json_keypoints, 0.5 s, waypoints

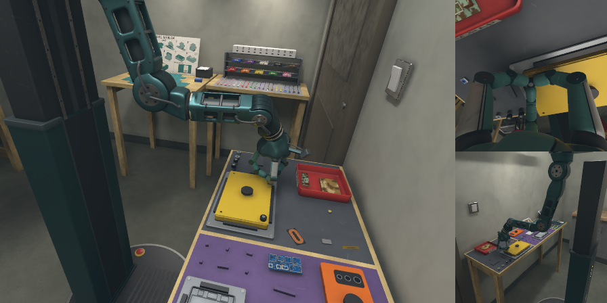R 474 92 870, -1 0 -100, -73 -68 1, 11, tips 0 -14 136, 12 7 136, -12 7 136. Base. Camera 456 -562 1305, -15 87 -48, 98 20 6
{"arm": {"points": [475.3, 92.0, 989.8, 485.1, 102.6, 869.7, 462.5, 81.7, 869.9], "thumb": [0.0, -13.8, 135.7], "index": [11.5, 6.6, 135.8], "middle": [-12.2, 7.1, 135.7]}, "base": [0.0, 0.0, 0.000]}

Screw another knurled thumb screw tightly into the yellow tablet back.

{"arm": {"points": [473.3, 93.1, 990.6, 482.9, 96.7, 870.6, 464.8, 88.3, 870.6], "thumb": [0.0, -7.1, 131.4], "index": [2.1, 1.0, 128.6], "middle": [-3.2, 0.1, 128.7]}, "base": [-0.1, 0.0, 0.000]}
